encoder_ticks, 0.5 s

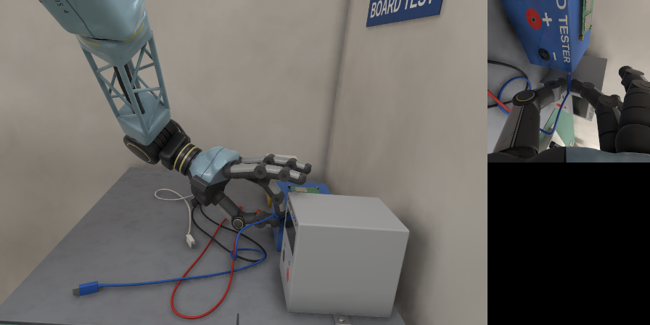R joints 44 86 49 101 -156 88 134, 826 -256 93, 58 -72 -39, 25 -30 92, 1, tips 0 -13 175, 30 95 176, 0 11 177, -30 95 176. Torso joints 684. Camera 413 -744 378, 55 79 -29, 83 -55 7
2548,3032,2604,3193,277,3047,3574,1,0,-13,175,30,95,176,0,11,177,-30,95,176,684

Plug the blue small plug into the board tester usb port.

2523,2960,2493,3255,193,2963,3655,0,0,0,169,30,95,176,0,-10,167,-30,95,177,681
